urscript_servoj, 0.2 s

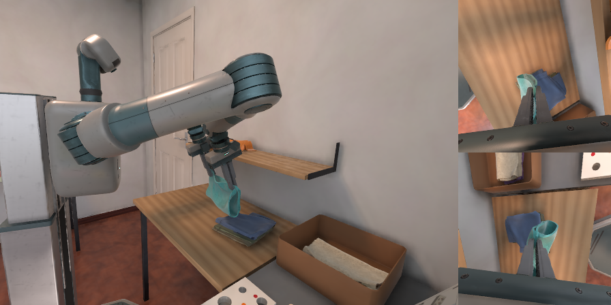R joints 116 41 -115 134 76 -64 0, 532 -145 274, 36 13 -92, -92 -9 -38, 6. L joints 95 22 -89 128 75 -98 21, 513 44 274, 37 4 -93, 92 9 37, 7. Torso joints 682. Base. Camera 159 -899 564, 42 89 -19, 91 -42 4
servoj([2.0329, 0.7077, -2.0129, 2.3364, 1.3275, -1.1249, -0.0078]) # right
rq_move(243) # right
servoj([1.6629, 0.3765, -1.5485, 2.2424, 1.3128, -1.7078, 0.3694]) # left
rq_move(242) # left
set_torso([0.682])
set_base([0.000, 0.000, 0.0000])

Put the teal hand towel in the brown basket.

servoj([2.0342, 0.7062, -2.0119, 2.3393, 1.3265, -1.1277, -0.0004]) # right
rq_move(245) # right
servoj([1.6639, 0.3769, -1.5488, 2.2473, 1.3121, -1.7091, 0.3705]) # left
rq_move(244) # left
set_base([0.029, -0.047, -0.0674])
